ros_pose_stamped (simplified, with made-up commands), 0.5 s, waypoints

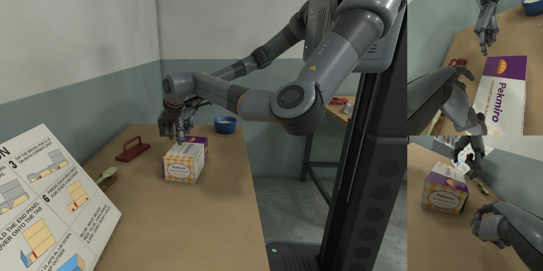R 581 -143 41, -7 25 -97, 55 82 17, 0, tips 35 77 95, 29 109 121, 6 41 65, -13 37 59. L 567 90 115, -12 13 -99, -65 74 17, 47, tips 17 -11 114, 29 -106 115, 6 -44 75, -13 -41 67. Base. Camera 357 842 440, 14 -92 -37, -99 -14 -1
right_pose: {position: {x: 0.5810, y: -0.1431, z: 0.0410}, orientation: {x: -0.283, y: -0.950, z: -0.110, w: 0.068}}
right_gripper: {position: 0.0000}
right_thumb: {thumb_x: 0.0352, thumb_y: 0.0775, thumb_z: 0.0946}
right_index: {index_x: 0.0294, index_y: 0.1088, index_z: 0.1207}
right_middle: {middle_x: 0.0056, middle_y: 0.0406, middle_z: 0.0646}
right_ring: {ring_x: -0.0130, ring_y: 0.0374, ring_z: 0.0592}
left_pose: {position: {x: 0.5670, y: 0.0904, z: 0.1149}, orientation: {x: 0.352, y: -0.932, z: -0.080, w: 0.033}}
left_gripper: {position: 0.0474}
left_thumb: {thumb_x: 0.0165, thumb_y: -0.0114, thumb_z: 0.1140}
left_index: {index_x: 0.0293, index_y: -0.1063, index_z: 0.1147}
left_middle: {middle_x: 0.0056, middle_y: -0.0441, middle_z: 0.0750}
left_ring: {ring_x: -0.0131, ring_y: -0.0405, ring_z: 0.0668}
base: {forward: 0.0000, left: 0.0000, turn_left: 0.000}

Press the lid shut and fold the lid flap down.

right_pose: {position: {x: 0.5332, y: -0.2002, z: 0.1123}, orientation: {x: -0.391, y: -0.916, z: -0.086, w: -0.015}}
right_thumb: {thumb_x: 0.0352, thumb_y: 0.0773, thumb_z: 0.0950}
right_index: {index_x: 0.0294, index_y: 0.1094, index_z: 0.1209}
right_middle: {middle_x: 0.0056, middle_y: 0.0400, middle_z: 0.0651}
right_ring: {ring_x: -0.0129, ring_y: 0.0373, ring_z: 0.0597}
left_pose: {position: {x: 0.5291, y: 0.1815, z: 0.1409}, orientation: {x: 0.396, y: -0.918, z: -0.007, w: 0.004}}
left_gripper: {position: 0.0389}
left_thumb: {thumb_x: 0.0165, thumb_y: -0.0088, thumb_z: 0.1157}
left_index: {index_x: 0.0272, index_y: -0.0843, index_z: 0.1176}
left_middle: {middle_x: 0.0056, middle_y: -0.0441, middle_z: 0.0751}
left_ring: {ring_x: -0.0132, ring_y: -0.0405, ring_z: 0.0669}
base: {forward: -0.0001, left: 0.0000, turn_left: 0.000}
